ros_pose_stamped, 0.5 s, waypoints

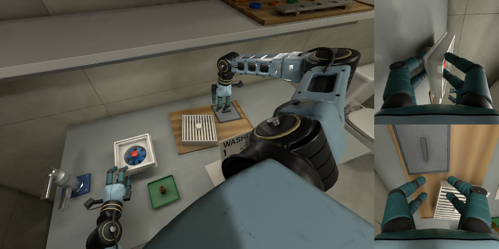R 370 -560 108, 0 1 -100, -81 59 1, 40, tips 18 -28 131, 19 28 131, -19 28 131, -19 -28 131. L 438 -40 68, 75 -56 -35, 28 -21 94, 26, tips 19 21 128, 19 -22 131, -19 -22 131, -19 14 129. Base. Head -46 52. Camera 104 -57 644, 43 -44 -79, -72 -70 0
right_pose: {position: {x: 0.3704, y: -0.5599, z: 0.1084}, orientation: {x: -0.454, y: 0.891, z: 0.005, w: 0.001}}
right_gripper: {position: 0.0397}
right_thumb: {thumb_x: 0.0185, thumb_y: -0.0280, thumb_z: 0.1314}
right_index: {index_x: 0.0186, index_y: 0.0280, index_z: 0.1310}
right_middle: {middle_x: -0.0186, middle_y: 0.0283, middle_z: 0.1314}
right_ring: {ring_x: -0.0186, ring_y: -0.0280, ring_z: 0.1311}
left_pose: {position: {x: 0.4375, y: -0.0398, z: 0.0679}, orientation: {x: 0.733, y: 0.368, z: 0.258, w: 0.510}}
left_gripper: {position: 0.0263}
left_thumb: {thumb_x: 0.0186, thumb_y: 0.0209, thumb_z: 0.1284}
left_index: {index_x: 0.0186, index_y: -0.0217, index_z: 0.1309}
left_middle: {middle_x: -0.0186, middle_y: -0.0216, middle_z: 0.1306}
left_ring: {ring_x: -0.0186, ring_y: 0.0140, ring_z: 0.1285}
base: {forward: 0.0000, left: 0.0000, turn_left: 0.000}
head: {pan: -0.801, tilt: 0.902}

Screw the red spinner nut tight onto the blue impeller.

right_pose: {position: {x: 0.3540, y: -0.6309, z: 0.0640}, orientation: {x: -0.491, y: 0.871, z: 0.001, w: 0.000}}
right_gripper: {position: 0.0394}
right_thumb: {thumb_x: 0.0185, thumb_y: -0.0287, thumb_z: 0.1317}
right_index: {index_x: 0.0186, index_y: 0.0282, index_z: 0.1313}
right_middle: {middle_x: -0.0186, middle_y: 0.0281, middle_z: 0.1315}
right_ring: {ring_x: -0.0186, ring_y: -0.0279, ring_z: 0.1311}
left_pose: {position: {x: 0.4377, y: -0.0398, z: 0.0678}, orientation: {x: 0.733, y: 0.370, z: 0.257, w: 0.510}}
left_gripper: {position: 0.0112}
left_thumb: {thumb_x: 0.0186, thumb_y: -0.0091, thumb_z: 0.1135}
left_index: {index_x: 0.0186, index_y: 0.0234, index_z: 0.0999}
left_middle: {middle_x: -0.0186, middle_y: 0.0234, middle_z: 0.1006}
left_ring: {ring_x: -0.0186, ring_y: -0.0221, ring_z: 0.1029}
base: {forward: 0.0001, left: 0.0001, turn_left: 0.000}
